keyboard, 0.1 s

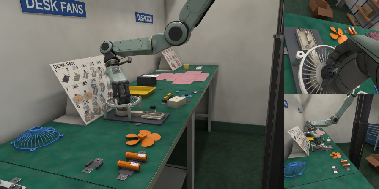R -106 282 984, 0 100 0, 33 0 -94, 37, tips 20 27 149, 31 83 150, 8 84 150, -13 48 79. Base. Camera 1156, -1 25 97, 100 6 0

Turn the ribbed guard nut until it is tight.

> x5 thumb 0 -3 0 index 0 -2 0 middle 0 -2 0
